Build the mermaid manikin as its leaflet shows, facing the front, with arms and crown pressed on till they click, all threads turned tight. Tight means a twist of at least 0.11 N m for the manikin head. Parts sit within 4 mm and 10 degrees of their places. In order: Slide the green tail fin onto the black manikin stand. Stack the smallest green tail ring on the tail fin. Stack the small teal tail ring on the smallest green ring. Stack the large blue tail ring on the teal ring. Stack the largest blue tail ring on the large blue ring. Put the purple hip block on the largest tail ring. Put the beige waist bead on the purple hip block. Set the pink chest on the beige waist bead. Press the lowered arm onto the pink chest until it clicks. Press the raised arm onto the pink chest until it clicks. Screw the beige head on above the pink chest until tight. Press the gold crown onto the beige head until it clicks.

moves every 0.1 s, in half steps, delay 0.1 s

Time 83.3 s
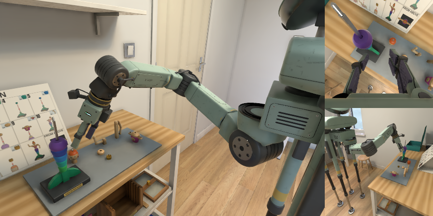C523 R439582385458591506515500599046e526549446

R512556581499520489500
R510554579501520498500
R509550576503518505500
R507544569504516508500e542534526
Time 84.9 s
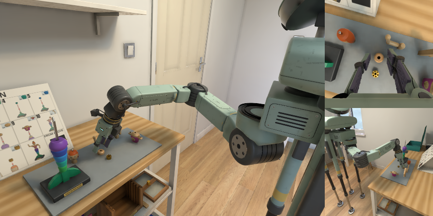C523 R441609414461591516538500592044e540563455

R496516501
hold
hold
R500500500500500500476
hold
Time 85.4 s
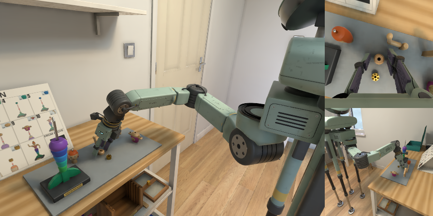C523 R441612414461591516538500592044e539565455

hold
hold
hold
hold
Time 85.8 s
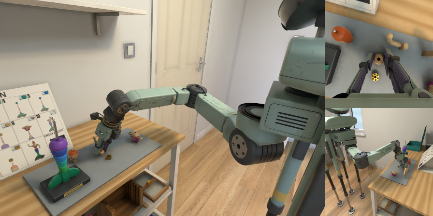C523 R441612414461591516538500592028e539565455

hold
hold
R502500501500500500490
hold
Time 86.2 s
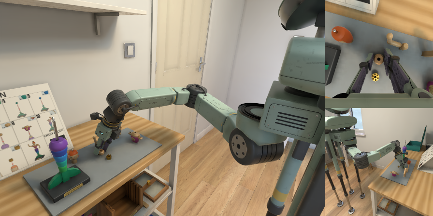C523 R441612414461591516538500592028e539565455

R500500500
hold
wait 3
R500476500
R499450496501500498500
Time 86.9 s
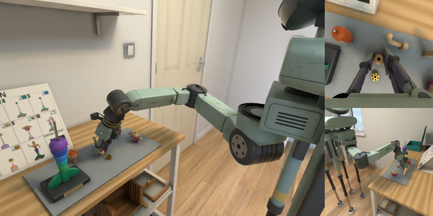C523 R441612414461591516538500592028e539565455

R501430477497500495500
R501418456496500492500
R501412444497500491500
R503414438497500489500
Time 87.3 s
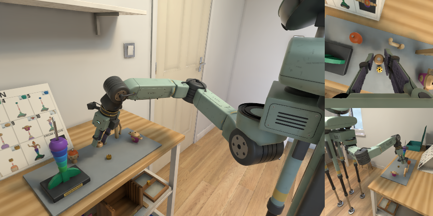C523 R441598409464592515538500592028e536557452

R503414438495500488500
R503412438495500488500
R501412437497500491500
R495412436498500493500
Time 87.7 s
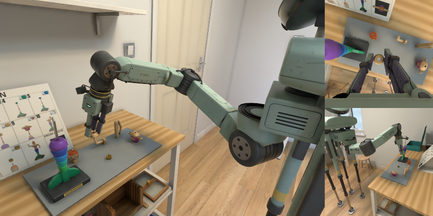C523 R442579396472595512538500592028e526544444

R485416436498500499500e458458449
R474420437502500507500
R463426440505500512500
R458436447507500517500
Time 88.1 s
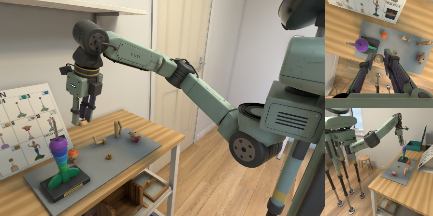C523 R438560382473596511538500592028e517534432

R461452458507500517500
R471470472506500514500
R485488489
R494496498
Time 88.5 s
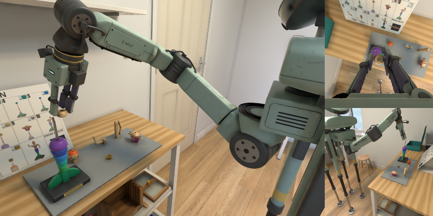C523 R430548372462591516538499592028e512526422

R498500499499498502500
R500500500
hold
R497500501
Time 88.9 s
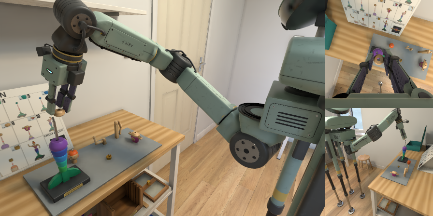C523 R430548372461591516538500593027e512526422

R489502501
R479504502
R476502503
R479502502
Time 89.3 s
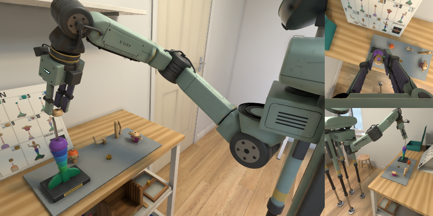C523 R428549372461591516538500593027e511527421

R487508500
R496514499
R500518500
R502522501
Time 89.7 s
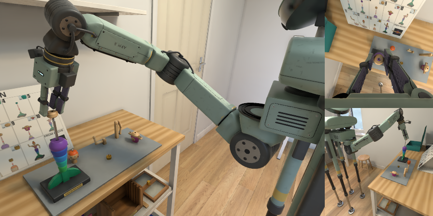C523 R425550372461591516538500593027e510528420

R500524500
R500520500
R500512500
R500504500
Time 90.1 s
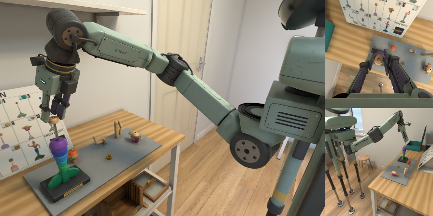C523 R425555372461591516538500593027e510530422

hold
hold
R500520500
R500540500
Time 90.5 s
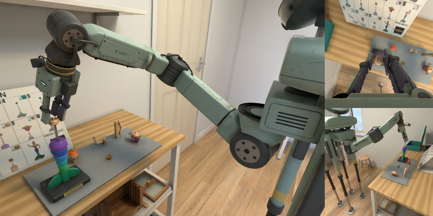C523 R425556372461591516538500593027e510530422

R499550502
R500550500
R500542500
R500528500500500500516
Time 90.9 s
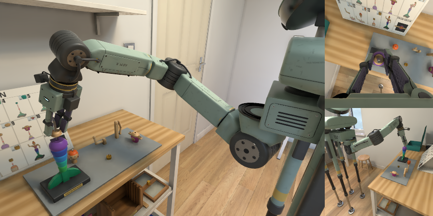C523 R425568373461591516538500593027e509535425

R500514500
hold
hold
hold
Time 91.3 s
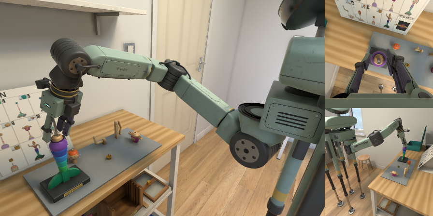C523 R425569373461591516538500593043e509536426

hold
R523494493e504500506
R548490488500502500500
R565498513501504503500
R575514543504506508500
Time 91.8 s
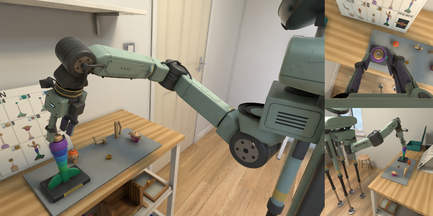C523 R430568371461591516538500592043e511535428

R568530570503508509500
R559540584504510508500
R554542589504510508500e578534565
R555542591506508508500
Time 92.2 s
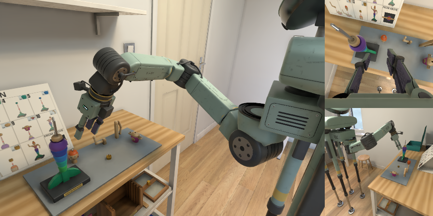C523 R444574384456587521543500590043e526537441

R554540587506508508500
R554542589506510508500
R552540586505510510500
R552540586505510510500
